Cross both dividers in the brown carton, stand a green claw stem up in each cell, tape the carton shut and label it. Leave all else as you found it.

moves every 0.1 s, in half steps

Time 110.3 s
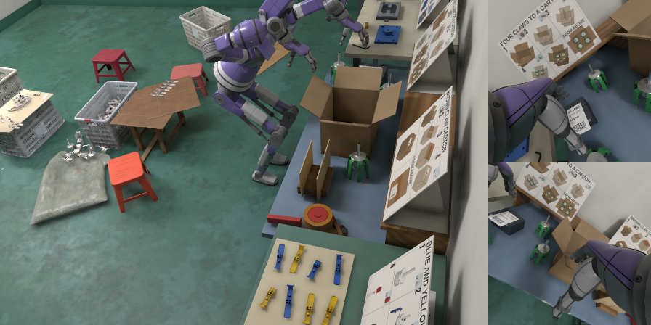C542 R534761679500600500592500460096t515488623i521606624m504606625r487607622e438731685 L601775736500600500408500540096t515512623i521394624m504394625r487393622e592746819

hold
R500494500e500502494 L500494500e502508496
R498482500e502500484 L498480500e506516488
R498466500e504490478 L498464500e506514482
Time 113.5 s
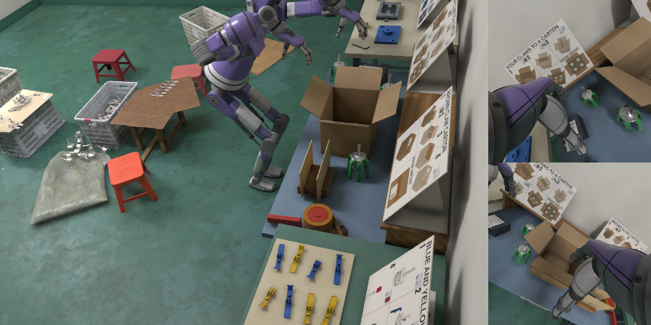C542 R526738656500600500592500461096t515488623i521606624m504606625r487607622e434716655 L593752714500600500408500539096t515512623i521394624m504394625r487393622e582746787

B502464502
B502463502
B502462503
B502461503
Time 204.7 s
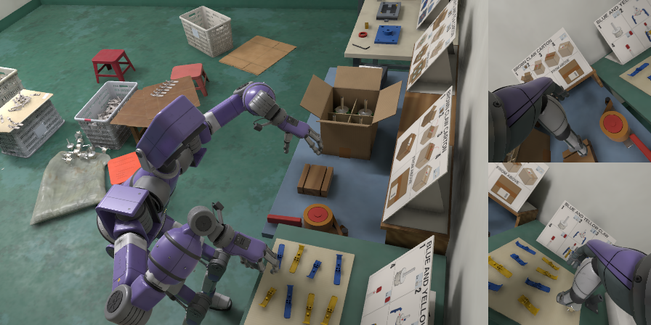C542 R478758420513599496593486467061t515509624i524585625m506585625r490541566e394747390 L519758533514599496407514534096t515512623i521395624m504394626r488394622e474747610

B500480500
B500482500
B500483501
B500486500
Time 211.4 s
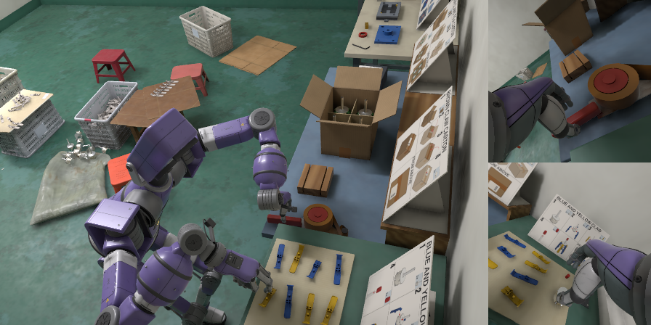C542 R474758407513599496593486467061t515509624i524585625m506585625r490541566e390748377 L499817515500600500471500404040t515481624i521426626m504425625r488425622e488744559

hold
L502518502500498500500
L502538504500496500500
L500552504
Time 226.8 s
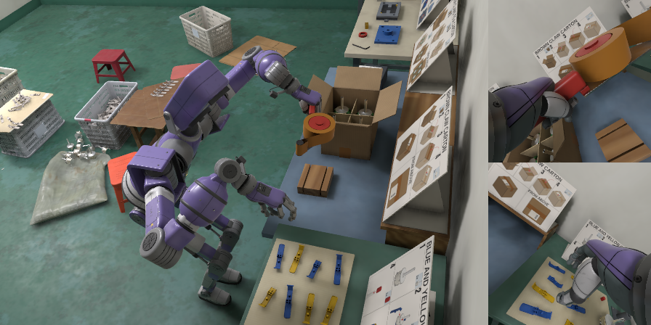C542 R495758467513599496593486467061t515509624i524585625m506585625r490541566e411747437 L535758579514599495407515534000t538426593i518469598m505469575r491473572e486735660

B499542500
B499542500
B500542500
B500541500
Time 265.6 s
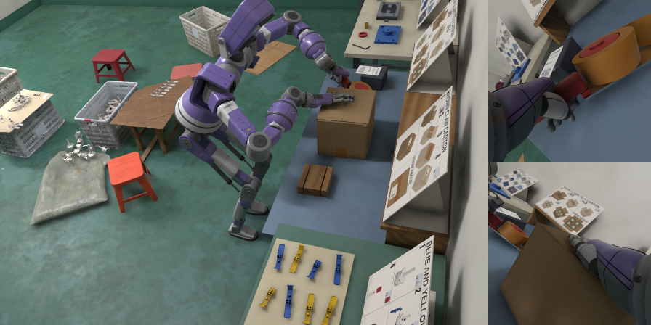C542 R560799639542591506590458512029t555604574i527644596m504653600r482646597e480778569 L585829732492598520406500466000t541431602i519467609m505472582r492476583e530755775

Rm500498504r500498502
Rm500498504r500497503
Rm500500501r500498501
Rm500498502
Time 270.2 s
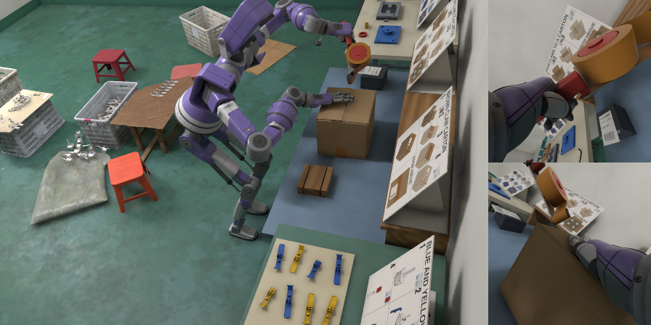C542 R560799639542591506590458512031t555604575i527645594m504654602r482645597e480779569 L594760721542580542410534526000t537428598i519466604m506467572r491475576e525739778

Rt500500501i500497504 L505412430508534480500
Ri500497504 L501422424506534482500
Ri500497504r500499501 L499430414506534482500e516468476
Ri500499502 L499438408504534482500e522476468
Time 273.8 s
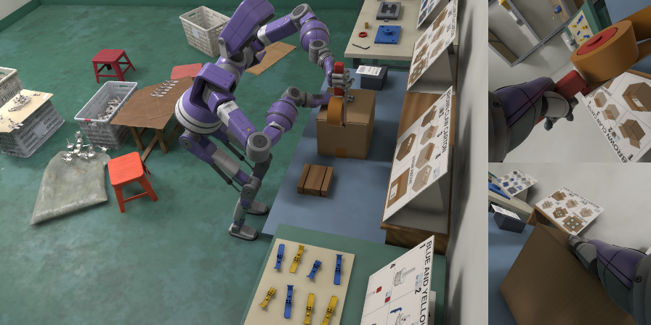C542 R560799639542591506590458512029t555604574i527643597m504653602r482645597e480778569 L572724579583503445555491583000t539427598i519466603m506467572r491474576e540716699

R502510500 L502542508500498502500
L504560510500498500500
L504562510500498498500
L506556514502500498500
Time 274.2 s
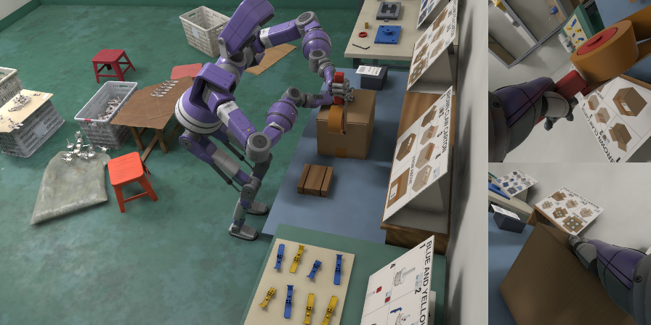C542 R561800639542590506589457512030t555604574i527644596m504654601r482645597e479779569 L572735581584502446554491584000t539427598i519466603m506467572r491474576e545726701

R500508498 L508538520504500498500
Rm500496504 L510516526504500498500
L510506530506500500500
L514502530508500500500
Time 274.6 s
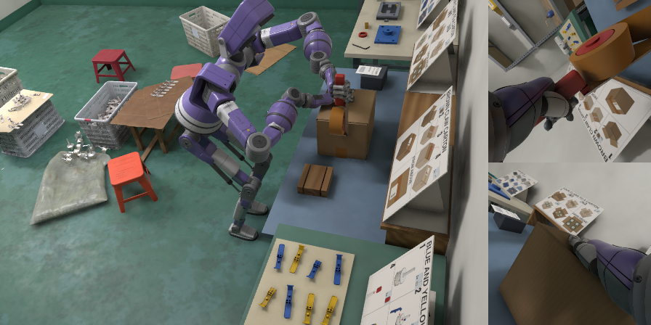C542 R561800639543590506589457512030t555604574i527644596m505654601r482645597e479779569 L574740586584502446554487583000t539426598i519466603m506468572r491475576e547728705

R500508500i500497503r500499502 L512502528508500500500t502487486r500500499
Rm499496505 L510502518r500499498
Rm499495505r500498502 L504502508r500499497
Rr500496504
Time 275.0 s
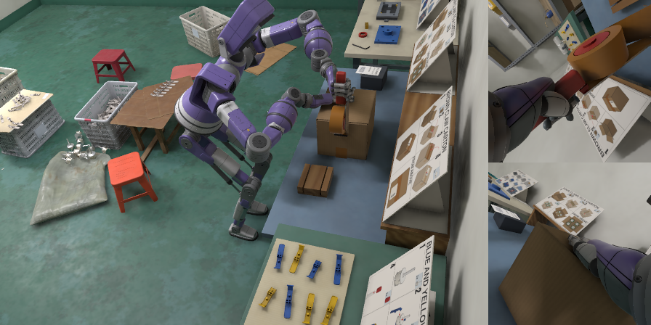C542 R561800639543590506589457512030t555604574i527643596m505653601r482645597e479779569 L576741589585502447553487584000t542426597i519466603m507469572r491474574e548728709

Ri499497504 Lr500499498
Rm499495506r500498502 L502498502r500499497
Rm499496505r500499501 L504488506508498498500
L508476510
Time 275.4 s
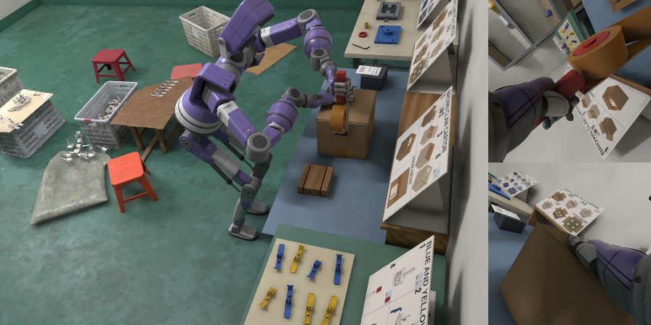C542 R561800639543590506589457513030t555604574i527643597m504653602r482645597e479779569 L576739589585502448552486584000t542426597i519466604m507469572r491473573e547727709

Rm499495505 L506468510506498500500t501487485e482450506
L506466510e482452506
Ri500497503 L504466510504502500500t501487485e482452506
Rm500495506r500498502 L506466510504502500500
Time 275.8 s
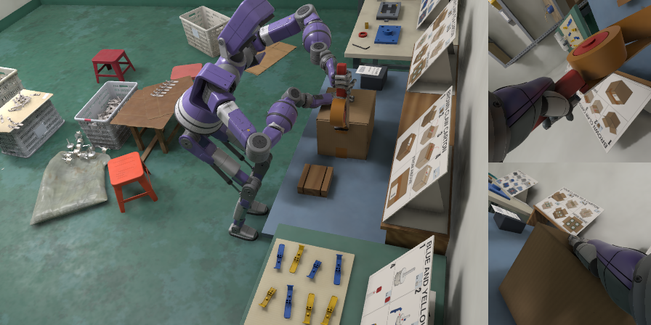C542 R561800639543590506589457513029t555604574i527643597m504653602r482645597e479779569 L577732591586502449551488585000t545426596i519466604m507468572r492473573e545721710

L506472514502502502500
L508480520498502504500t498487486
L512486528494502504500
L514492534492502504500
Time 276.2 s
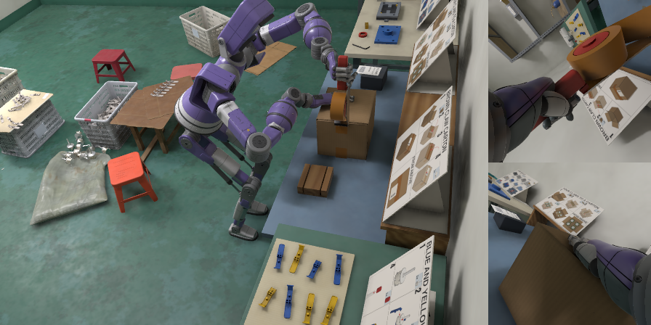C542 R561800639543590506589457512029t555604574i527643597m504653602r482645597e479779569 L578728595586501449551496586000t545426596i519465604m507468572r492473573e546722714

Ri499498503 L514498534492502504500
L514500532492502504500
L514502532490502504500
Ri499497503 L514504534490502504500
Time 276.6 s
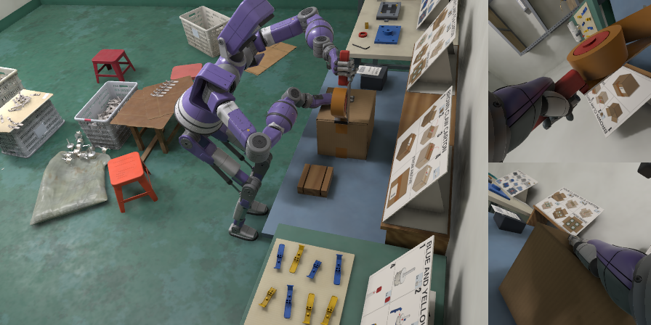C542 R561800639543590506589457512030t555604574i527644597m504653602r482645597e479779569 L581727602586500449551506586000t545426596i519465604m507468573r491473573e549729721

Ri499496504 L514506534490502504500
L514508534490502504500
Ri500498502 L514510534490502502500
Rr501499502 L514508534490502502500
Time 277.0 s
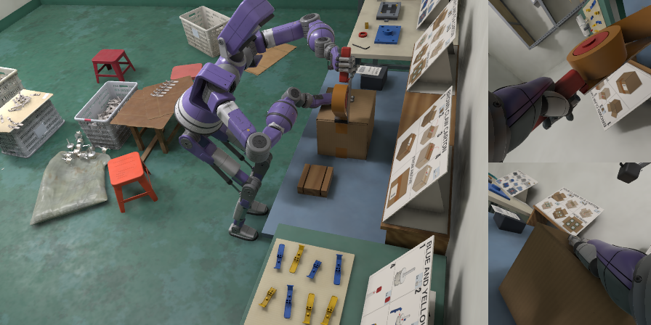C542 R561800639543590506589457512029t555604574i527643597m504653602r482645597e479779569 L583728609586497448551517584000t545426596i519465604m507468573r491473573e551740727

L516508534492502504500
L516508534492500502500
Rm499495505 L518512542494500502500
Rr500498502 L519516550496502502500
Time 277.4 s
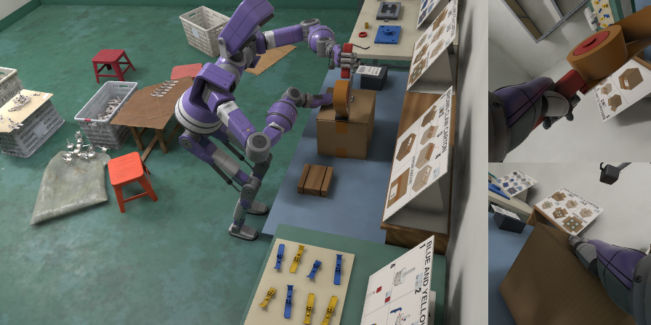C542 R561800639543590506589457512029t555604574i527643597m504653602r483645598e479779569 L586728617586496449550526583000t545426596i519465604m507468573r491473573e551748734

L521516554496502500500
L521516554494502500500
Rr500499501 L523516554494502500500
L521516554496500500500
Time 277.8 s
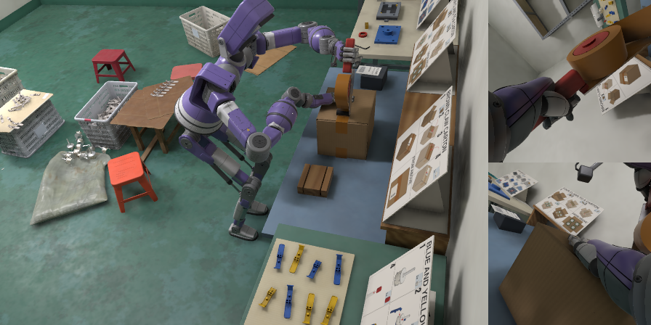C542 R561800639543590506589457512029t555604574i527643597m504653602r482645597e479779569 L590730629586494449550533580000t545426596i519465604m507468573r491473573e548755743

L521516550496500500500
L518514542496500500500
L512512526
Rm500495505
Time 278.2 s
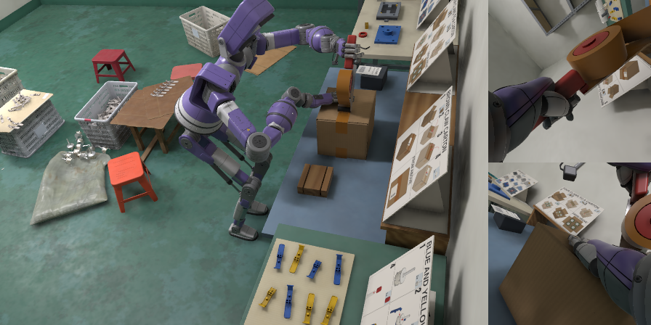C542 R561800639543590506589457512029t555604574i526643597m504653602r482645597e479779569 L593731637586494450549537579000t545426596i519465604m507468573r491473573e545760750

Rr501498502
hold
R500506500m500495506
R498492500
R490478502
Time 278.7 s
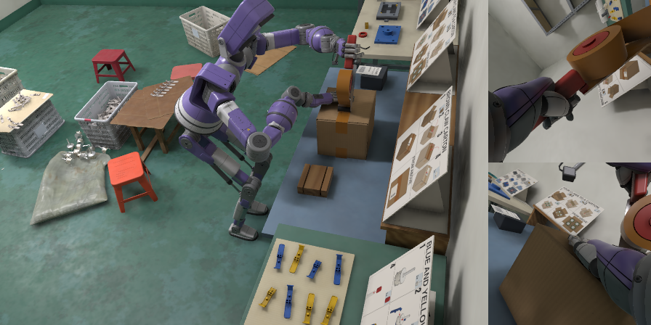C542 R560798639542591506590458512028t555604574i526642598m504652604r483644599e480778569 L593731637586494450549537579000t545426596i519465604m507468573r491473573e545760750

R468472512500498508500e510474496
R446476521498498510500i500501499m500500501r500501499e508476494
R436482525498498510500i500502498m500504496
R440490521498498510500m500504495
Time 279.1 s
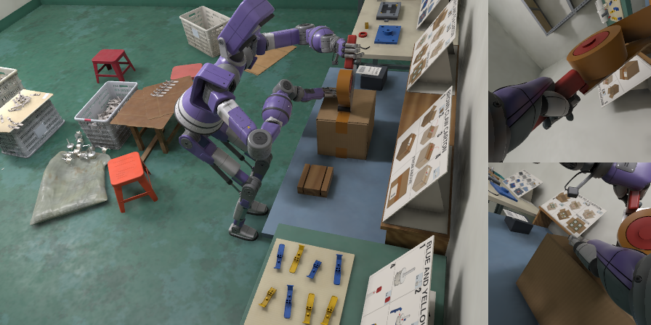C542 R551794643537593506592463514028t555604574i526643598m504651606r483644598e481775568 L593731637586494450549537579000t545426596i519465604m507468573r491473573e545760750

R462506514m500503496r499501499
R482520508
R494528504500500502500
R498528500 L502510500
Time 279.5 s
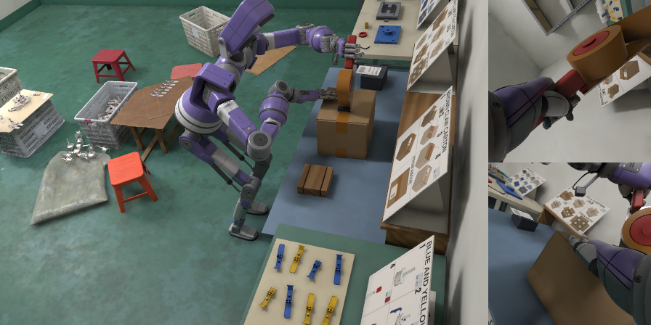C542 R545798645534594505593465514030t555604574i526644597m504654601r482645597e481777569 L593731637586494450549537579000t545426596i519465604m507468573r491473573e545760750

R500518500 L508514518500500498500
Ri501500500 L516522538496500500500
Ri500499501m500497503 L523528554492500502500
Rm500497504r501498503 L525530564490500502500
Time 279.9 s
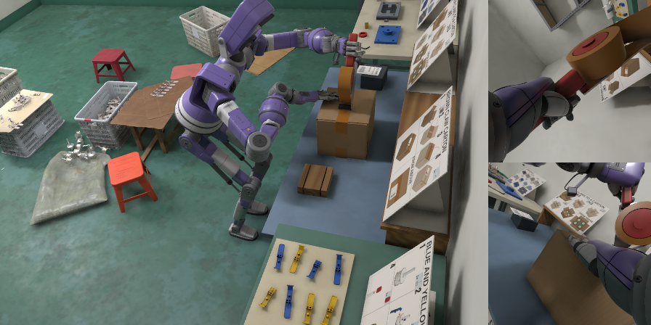C542 R545799645536593505592464514032t555604574i527645595m504656599r482647595e480778569 L596734645587493450547544576000t545426596i519465604m507468572r492473573e542767754

Ri500498502m500496505 L525532568488500500500
Ri500497503r501498502 L527532568488500500500
L527534568490500502500
Ri501497504m500496505r500498502 L527532568492498502500
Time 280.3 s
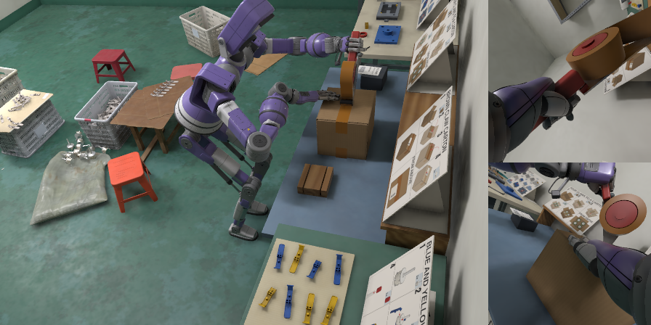C542 R545799645536593505592464514031t555604574i527644595m504655600r482646596e480778569 L601739660587491451545555570000t545426596i519465604m507469572r492474573e535780759

Rm500495505r500497503 L527532570490498500500
L527530568490498500500
Ri500497504m500495505r501496504 L527532568490498500500
Ri500497503m500495506 L527530568492498500500
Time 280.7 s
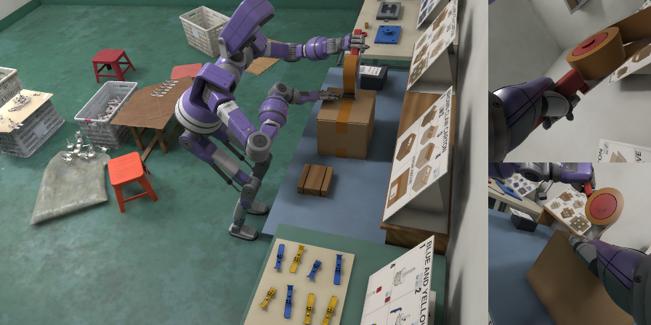C542 R545798645536593505592464514030t555604574i527644596m504654600r482645597e480778569 L606743675588489454541565564000t545426596i519465604m507469572r492474573e528789762

L525530568492500500500
Ri500496503m500494506 L525530566490500502500
Rm500494506r500496504 L525532564490498502500e476530500
L523530560490498502500e480528496
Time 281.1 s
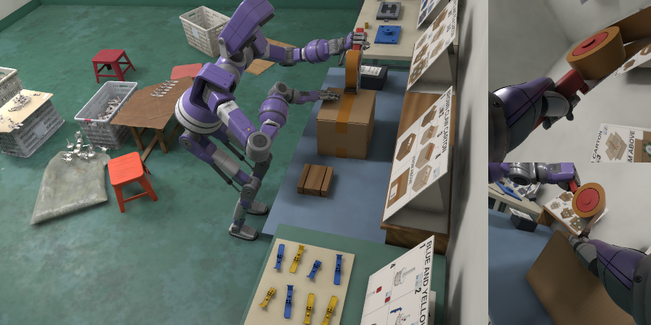C542 R545798645536593505592463514029t555604574i527643596m504654601r482644597e480778569 L611748688589488456538573556000t545426596i519465604m507469572r492474573e522795763

Ri501498503m500494507r500497504 L521534552490500502500e482524496
Ri501498502 L518534546488500502500e484520494
Ri500498503 L516536542488500502500e484522492
Ri500497504m501494507 L516536540488500502500e486520490
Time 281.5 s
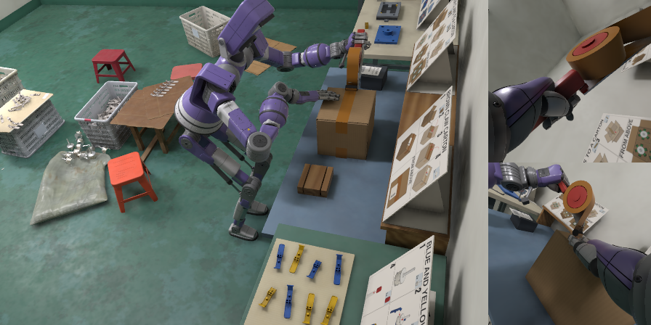C542 R545798645536593505592463514030t555604574i527643597m504654601r482645598e480778569 L615754698589486457535581547000t545426596i519465604m507468572r492474573e518801761

Ri500496504 L516536540484500504500e488522484
Ri500497503r501497503 L516534540478500504500e488524478
L516532538474500506500e490524474
Ri500497503m500495506 L514530538472500506500e490524472
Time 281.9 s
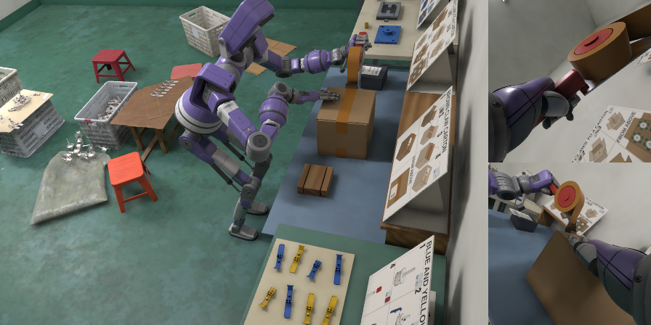C542 R545798645537593505592463514029t555604574i527643597m504654602r482644598e480778569 L618761707590483460531590532000t545426596i519465604m506467573r491472573e515806756

Rm500495505 L512528532474500506500t500486484e492522472
Rm500494506r500498502 L510530526474500508500e492522472
Ri500497504m500492507 L506534516480500508500t500486484e492520474
Rm501494506 L504536510484498506500e492518478
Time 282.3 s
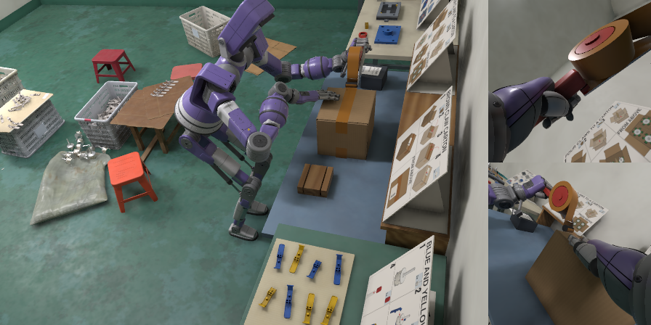C542 R545798645537593505592463514029t555604574i527643597m504653602r482644598e480778569 L620768712591480463528594518000t547427596i519465604m506467572r491472573e514810751

L504536508488498506500e492514480
Ri500498503 L504532506488500506500e494512482
L502518504e496508488
Ri500498502m500494506 L502506500494500504500e498504494
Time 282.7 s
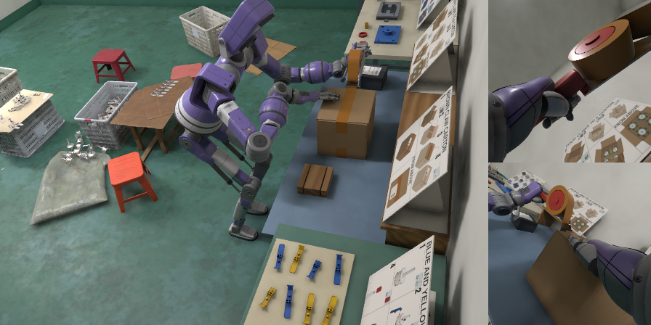C542 R545798645537593506592463514030t555604574i527644597m504654601r482644598e480778569 L620774713591479464527596512000t547427596i519465604m506467572r491472573e512813748

Ri500495506
Ri500498502
Rm501494506 L500500498498500504500
Ri500498501m501494507 L500506494496498508500
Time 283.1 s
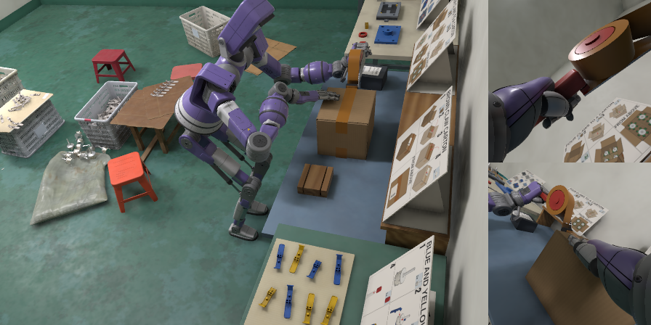C542 R545798645537593506592463514029t555604574i527643597m504653602r482644598e480778569 L620774713591479464526596512000t547427596i519465604m506467572r491472573e512813748

R498512498i500497502 L500512490496498512500
Ri500498501 L500514486498498512500
Ri500498502m500494507 L500510486
L498508486500500504500
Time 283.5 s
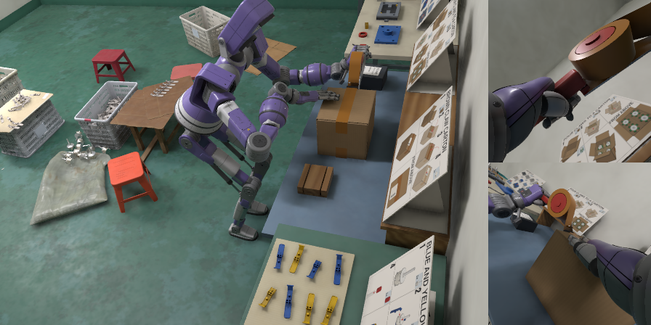C542 R545798645537593505592463514030t555604574i527643596m505654602r483645597e479778569 L620776710593484466521597512000t547427596i519466604m506467572r491472573e511814746

Ri500499502r500498503 L496506484504500502500
Rm500495505 L494508480510500498500
Ri500497503m501495505r501498503 L494510480514500496500
Ri500498503r501498502 L496508486
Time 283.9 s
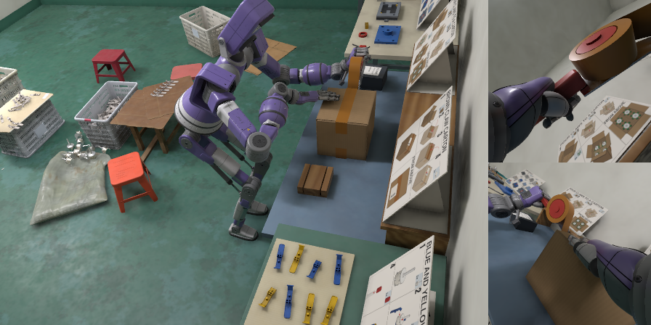C542 R545798645537593505592463513030t555604574i526643597m504654601r482645598e479778569 L619778708592485464524595521000t546427596i519466604m506466572r491471574e511813748

Rm502493507r501499501
Ri501498503
Ri501497503r502498502
Ri501496504 L500496492498500502500
